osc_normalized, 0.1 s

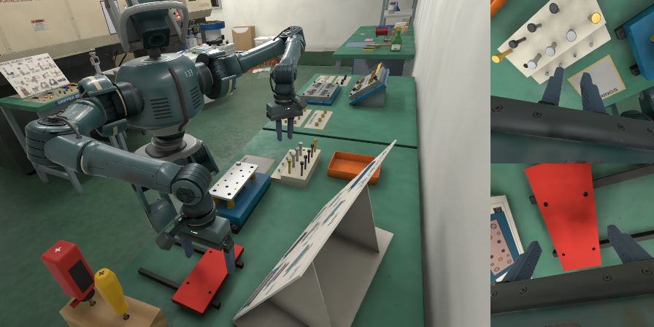R 564 -216 65, -1 1 -100, -92 -38 0, 100. L 376 242 137, 0 -1 -100, -42 -91 1, 27. Base. Camera 963 -400 565, -67 53 -52, 65 75 -9

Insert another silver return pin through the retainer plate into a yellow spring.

[0.000, 0.000, 0.000, 0.000, 0.000, 0.000, -0.81, 0.024, 0.119, -0.006, 0.000, 0.000, 0.000, 0.51, 0.000, 0.000, 0.000]
